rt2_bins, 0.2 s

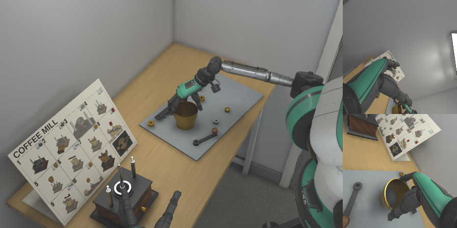R 403 -561 88, 0 0 -100, 98 17 0, 96, tips 15 -12 123, 24 106 124, 6 106 126, -10 40 66, -21 39 59. L 499 56 396, -4 -98 17, -99 6 12, 96, tips 15 12 123, 21 -106 124, 4 -106 125, -13 -107 122, -28 -104 102. Base. Camera 448 534 1096, 1 -73 -69, -100 -1 0

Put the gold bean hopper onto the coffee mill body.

0 129 128 128 126 128 126 0 128 128 128 128 128 128 128 128 128 128 128 128 128 128 128 128 128 128 128 128 128 0 128 128 128 128 128 128 128 128 128 128 128 128 128 128 128 128 128 128
